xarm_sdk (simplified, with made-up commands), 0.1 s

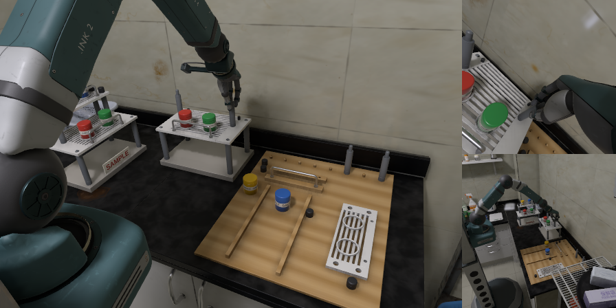R 711 -67 212, 5 0 -100, 99 -14 4, 8, tips 14 37 125, 24 59 126, 6 61 125. Base. Camera -147 -313 601, 81 24 -53, 25 -97 -6
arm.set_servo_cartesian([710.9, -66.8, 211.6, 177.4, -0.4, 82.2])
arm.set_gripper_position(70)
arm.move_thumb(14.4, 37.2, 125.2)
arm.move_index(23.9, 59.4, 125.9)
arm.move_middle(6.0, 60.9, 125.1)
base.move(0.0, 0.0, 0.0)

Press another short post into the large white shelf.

arm.set_servo_cartesian([710.4, -66.9, 199.7, 178.4, -0.4, 82.2])
arm.set_gripper_position(0)
arm.move_thumb(17.4, 60.1, 116.4)
arm.move_index(21.9, 48.9, 122.2)
arm.move_middle(5.8, 50.5, 121.0)
